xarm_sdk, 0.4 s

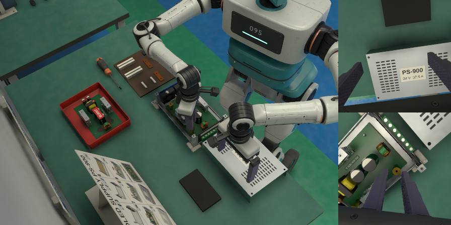R 442 -53 77, 0 0 -100, 92 40 0, 26. L 519 192 167, 0 0 -100, -25 -97 0, 128. Base. Camera 1035 475 1267, -40 -43 -81, -65 75 -8
right.set_servo_cartesian([442.0, -53.0, 77.4, 179.9, 0.0, 113.6])
right.set_gripper_position(176)
left.set_servo_cartesian([518.8, 191.5, 167.5, 180.0, 0.2, -14.4])
left.set_gripper_position(847)
base.move(0.0, 0.0, 0.0)

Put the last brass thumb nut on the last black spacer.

right.set_servo_cartesian([409.4, -116.1, 97.6, 180.2, -0.1, 152.1])
left.set_servo_cartesian([518.7, 191.3, 167.6, 180.0, 0.2, -14.4])
